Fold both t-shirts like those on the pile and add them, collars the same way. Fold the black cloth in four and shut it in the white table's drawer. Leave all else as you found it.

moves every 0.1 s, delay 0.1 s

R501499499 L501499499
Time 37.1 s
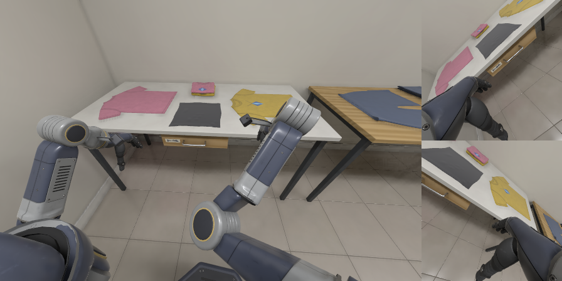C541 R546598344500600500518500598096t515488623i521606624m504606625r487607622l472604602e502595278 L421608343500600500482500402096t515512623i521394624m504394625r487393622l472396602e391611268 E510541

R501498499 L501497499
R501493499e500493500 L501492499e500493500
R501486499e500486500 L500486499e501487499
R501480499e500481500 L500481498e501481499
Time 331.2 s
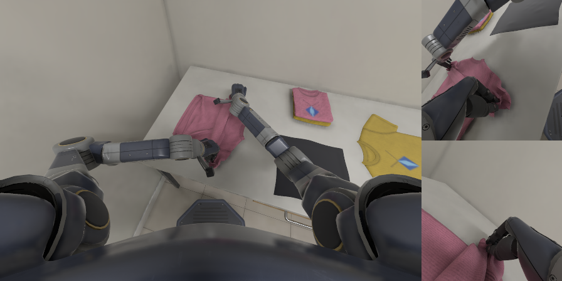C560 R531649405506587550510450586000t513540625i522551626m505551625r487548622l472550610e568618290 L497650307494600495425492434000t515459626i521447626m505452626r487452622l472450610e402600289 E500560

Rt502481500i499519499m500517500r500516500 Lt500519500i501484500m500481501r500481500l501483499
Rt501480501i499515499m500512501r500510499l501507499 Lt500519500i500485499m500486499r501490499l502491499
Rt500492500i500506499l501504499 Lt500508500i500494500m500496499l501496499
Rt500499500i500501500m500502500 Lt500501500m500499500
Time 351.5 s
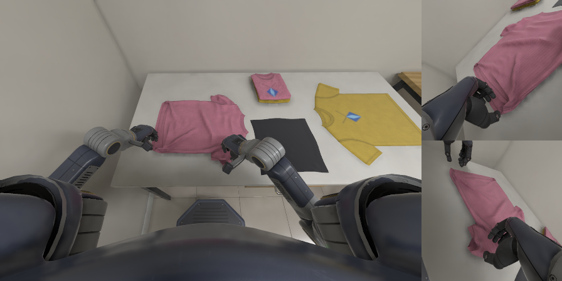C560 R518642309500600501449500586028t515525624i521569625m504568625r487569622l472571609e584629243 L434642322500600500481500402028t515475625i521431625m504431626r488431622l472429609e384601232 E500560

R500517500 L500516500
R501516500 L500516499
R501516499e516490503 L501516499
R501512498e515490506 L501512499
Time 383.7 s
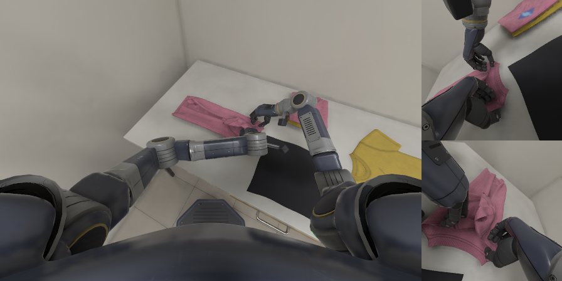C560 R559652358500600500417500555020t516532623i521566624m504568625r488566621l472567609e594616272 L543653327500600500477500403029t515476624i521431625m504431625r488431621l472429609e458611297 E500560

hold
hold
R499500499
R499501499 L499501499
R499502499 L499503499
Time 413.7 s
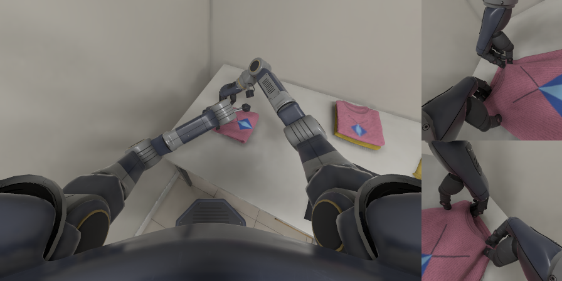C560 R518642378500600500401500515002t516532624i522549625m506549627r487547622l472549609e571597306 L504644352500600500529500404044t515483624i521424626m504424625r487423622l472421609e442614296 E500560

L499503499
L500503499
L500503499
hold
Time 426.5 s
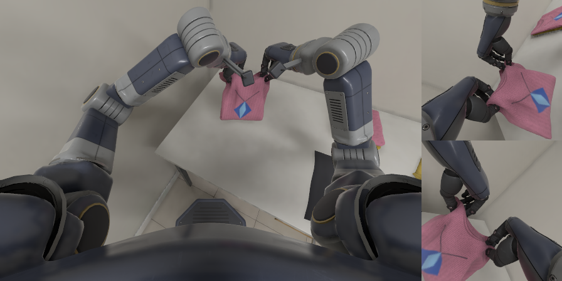C560 R544580355498594533467468589002t512533623i522548625m506551627r487547622l472549609e600597288 L514580353497594533432523431001t519461624i526444626m503446626r487451622l473450610e429576314 E500560

hold
hold
hold
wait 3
B500497498
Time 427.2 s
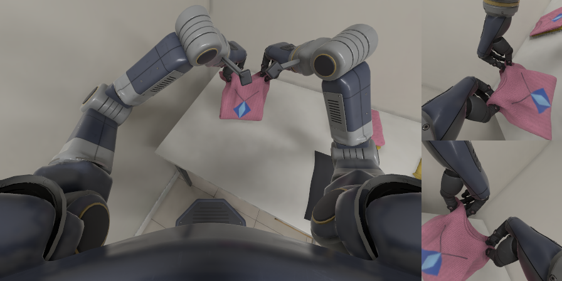C560 R544580355498594534469467589002t512533623i522548625m506551627r487547622l472549609e600597288 L514580353498594533431523431001t519461624i526444626m503446626r487451622l473450610e429576314 E500560

B498490493
R501499498 B496481486
B495472479
B494463473
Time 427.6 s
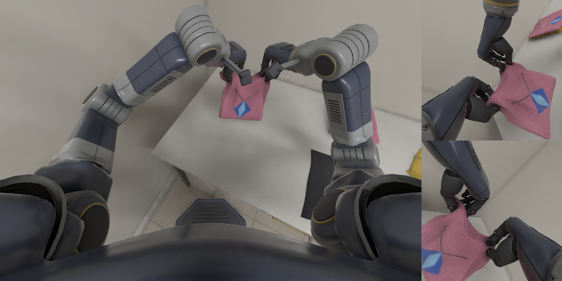C560 R544580355499594534468468589002t512533623i522548625m506551627r487547622l472549609e601597288 L515580353498594533431523431001t519461624i526444626m503446626r487451622l473450610e431576314 E500560

R504500499 B492455467
B490449462
B488444459
B487440456
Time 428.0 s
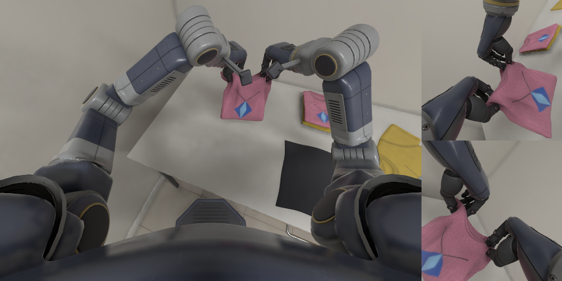C560 R544580355499594534469468589002t512533623i522548625m506551627r487547622l472549609e600597288 L514580353498594533431523431001t520461624i526444626m503446626r487451622l473450610e429576314 E500560

B487438454
B487437453
B487437453
B488439454
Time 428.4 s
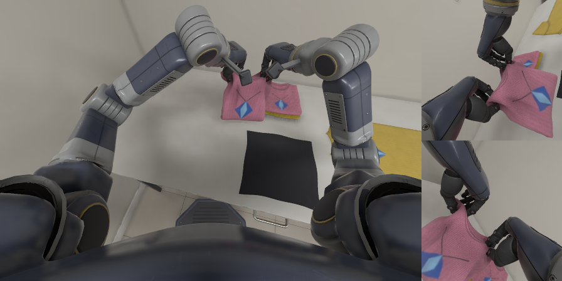C560 R544580355498594534469467589002t511534623i522548625m506552628r487547622l472549609e600597288 L514580353498594533431523431001t520461624i526444626m503446626r487451622l473450610e429576314 E500560

B489443457
B489447461
B490453466
B492460471
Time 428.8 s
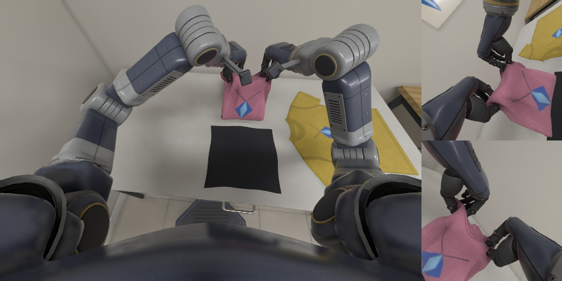C560 R543580355498594534469467589001t511534623i522548625m506552628r487547622l472549609e602597286 L514580353498594533431523431001t520461624i526444626m503446626r487451622l473450610e431576314 E500560

B495469476
B496478483
B498487490
Lr500501500
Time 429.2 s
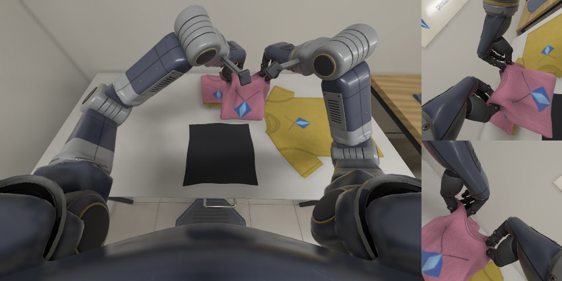C560 R543580355498594534469467589001t511534623i522548625m506552628r487547622l472549609e598597289 L514580353497594534431523431001t520461624i526444626m503446626r487451622l473450610e427576314 E500560

hold
hold
L500499498500501500500
L502499498
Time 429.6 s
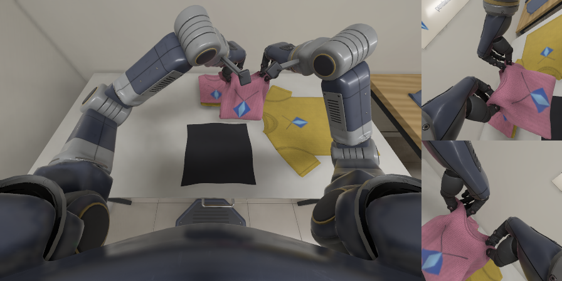C560 R543580355499594534468468589001t511534623i522548625m506552628r487547622l472549609e600597288 L514580353498594533431523431001t520461624i526444626m503446626r487452622l473450610e429576314 E500560

hold
hold
hold
hold
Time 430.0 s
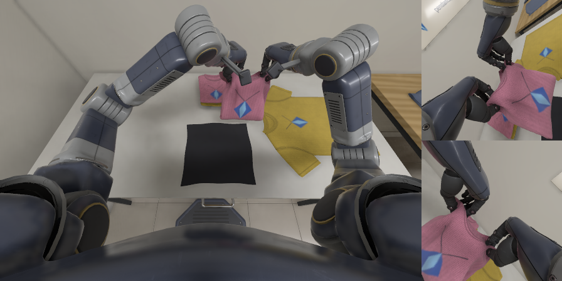C560 R544580355498594534469467589001t511534623i522548625m506552628r487547622l472549609e599597288 L514580353498594533431523432001t520461624i526444626m503446626r487452622l473450610e429576314 E500560

hold
hold
B504498500
B512494500
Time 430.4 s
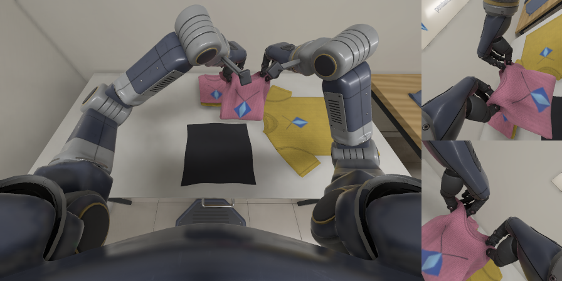C560 R544580355498594534469467589001t511534623i522548625m506552628r487547622l472549609e600597288 L514580353498594533431523432001t520461624i526444626m503446626r487452622l473450610e429576314 E500560

B518491500
B515492500
hold
hold
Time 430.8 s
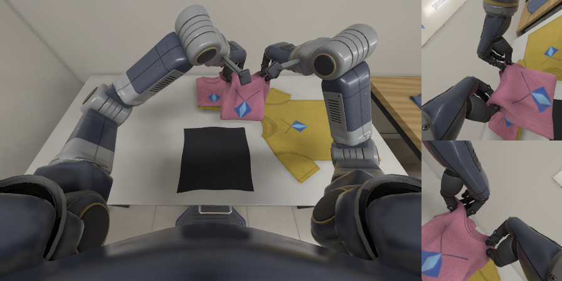C560 R543581355498594533469468589001t511534623i522548625m506552628r487547622l472549609e599597286 L514581353498594533431522431001t520461624i526444626m503446626r487452622l473450610e428576312 E500560

hold
hold
hold
hold
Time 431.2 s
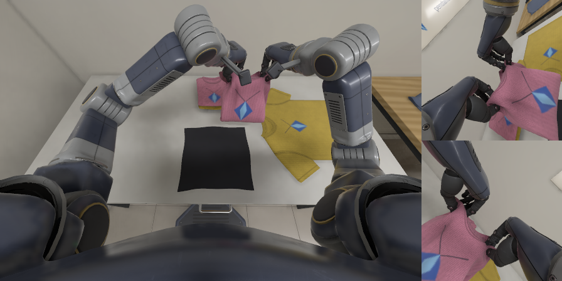C560 R544580355499594534469467589001t511534623i522548625m506552628r487547622l472549609e600597289 L514580353498594534431523432001t520461624i526444626m503446626r487452622l473450610e429576315 E500560

hold
hold
hold
hold
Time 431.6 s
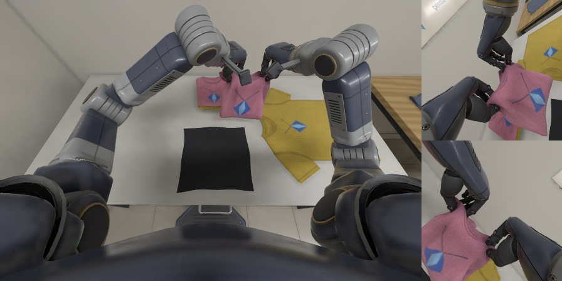C560 R544580355498594534469467589001t511534623i522548625m506552628r487547622l472549609e600597288 L514580353498594533431523432001t520461624i526444626m503446626r487452622l473450610e429576314 E500560

hold
hold
hold
hold
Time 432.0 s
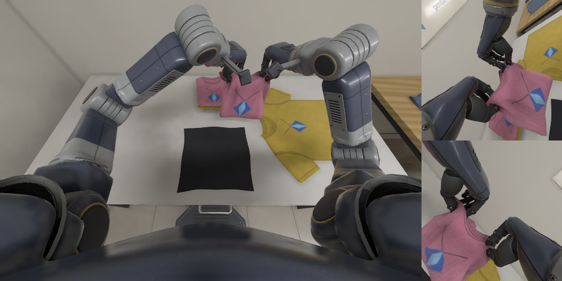C560 R544580355498594534469467589001t511534623i522548625m506552628r487547622l472549609e600597288 L514580353498594533431523432001t520461624i526444626m503446626r487452622l473450610e429576314 E500560

R499501498 L499502498
R499508499e500509500 L499508499e500509500
R499517499e500517501 L499516499e500518500
R499522499e499523501 L499522499e500523500
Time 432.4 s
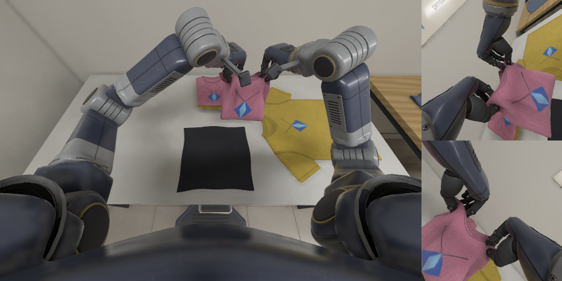C560 R544581355498594534469467589001t511534623i522548625m506552628r487547622l472549609e600596288 L514581353498594533431523432001t520461624i526444626m503446626r487452622l473450610e429575314 E500560

R500522499e499523500 L500522499e500522500
R500518499e500520501 L499518499e500520500
R499511499e500512502 L499511499e501514500
hold
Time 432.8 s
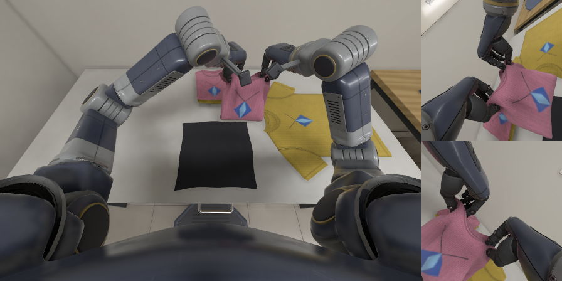C560 R544580355498594534469467589001t511534623i522548625m506552628r487547622l472549609e600596288 L514580353498594533431523432001t520461624i526444626m503446626r487452622l473450610e429575314 E500560

hold
hold
hold
hold
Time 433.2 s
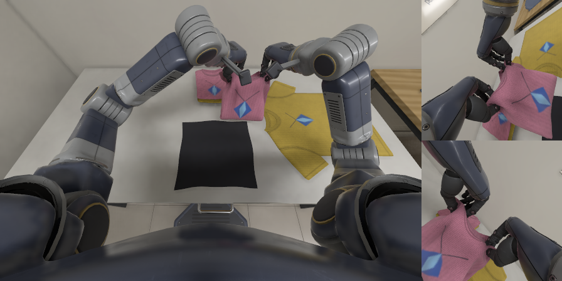C560 R543580355498594534469467589001t511534623i522548625m506552628r487547622l472549609e600597288 L514580353498594533431523432001t520461624i526444626m503446626r487452622l473450610e429576314 E500560

hold
hold
hold
hold
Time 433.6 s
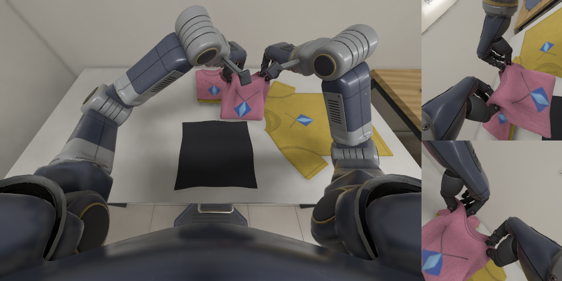C560 R543580355498594534469467589001t511534623i522548625m506552628r487547622l472549609e600597288 L514580353498594533431523432001t520461624i526444626m503446626r487452622l473450610e429576314 E500560

hold
R493501507501500500500 L492500507501500500500
R487502515 L485502515502499500500
R484502519501499500500 L482502519
